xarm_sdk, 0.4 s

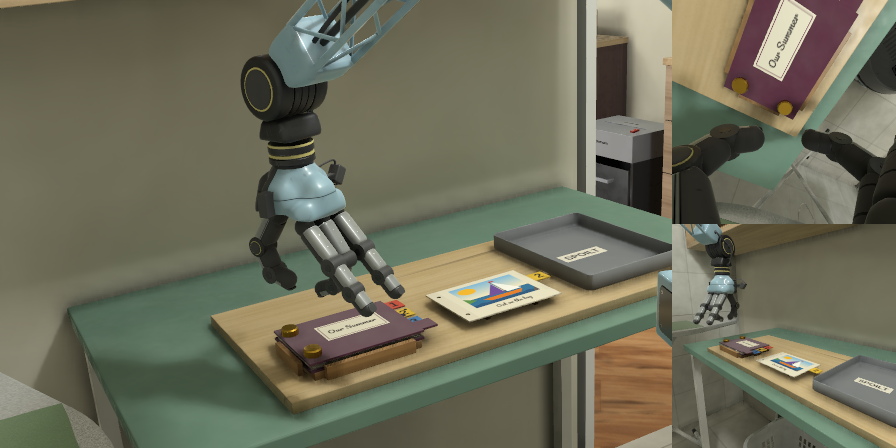R 365 628 140, 0 0 -100, -70 -72 0, 37, tips 0 -32 158, 30 124 157, 0 28 160, -30 124 158. Camera -702 654 574, 95 -6 -31, -10 -99 -9
arm.set_servo_cartesian([364.8, 628.3, 139.8, 179.8, 0.0, -44.2])
arm.set_gripper_position(208)
arm.move_thumb(0.0, -32.2, 157.8)
arm.move_index(30.3, 124.4, 157.3)
arm.move_middle(0.0, 28.4, 160.2)
arm.move_ring(-30.3, 124.0, 157.7)

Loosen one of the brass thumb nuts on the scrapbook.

arm.set_servo_cartesian([361.4, 637.6, 87.3, 179.9, 0.0, -44.2])
arm.set_gripper_position(200)
arm.move_thumb(0.0, -30.5, 158.0)
arm.move_index(30.3, 124.6, 157.2)
arm.move_middle(0.0, 28.9, 159.5)
arm.move_ring(-30.3, 125.5, 156.8)
